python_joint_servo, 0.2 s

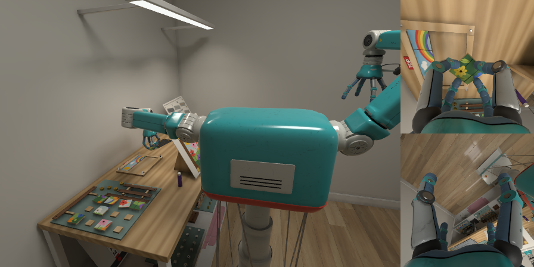R joints 17 146 1 106 -31 93 105, 279 -396 464, 0 0 -100, 0 100 0, 126, tips 0 -73 123, 72 0 123, 0 72 123, -72 0 123. L joints 30 92 -42 72 -78 79 -57, 372 658 120, -1 -7 -100, 72 -70 4, 37, tips 0 25 122, 26 0 123, 0 -25 123, -26 0 123. Torso joints 518. Base. Camera -730 17 654, 90 26 -35, 26 -96 -4
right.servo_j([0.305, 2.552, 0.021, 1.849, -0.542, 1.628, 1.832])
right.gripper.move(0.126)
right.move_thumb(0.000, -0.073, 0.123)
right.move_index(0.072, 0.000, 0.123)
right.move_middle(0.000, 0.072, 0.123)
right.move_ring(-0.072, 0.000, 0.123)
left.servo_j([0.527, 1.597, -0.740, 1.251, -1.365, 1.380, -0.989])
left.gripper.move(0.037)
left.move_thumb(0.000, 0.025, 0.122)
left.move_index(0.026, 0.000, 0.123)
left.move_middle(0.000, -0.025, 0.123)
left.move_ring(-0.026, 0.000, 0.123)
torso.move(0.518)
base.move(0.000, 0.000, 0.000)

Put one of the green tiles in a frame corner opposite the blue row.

left.servo_j([0.598, 1.495, -0.745, 1.089, -1.425, 1.430, -1.384])
left.gripper.move(0.022)
left.move_thumb(0.000, 0.021, 0.121)
left.move_index(0.015, 0.000, 0.119)
left.move_middle(0.000, -0.017, 0.120)
left.move_ring(-0.017, 0.000, 0.120)
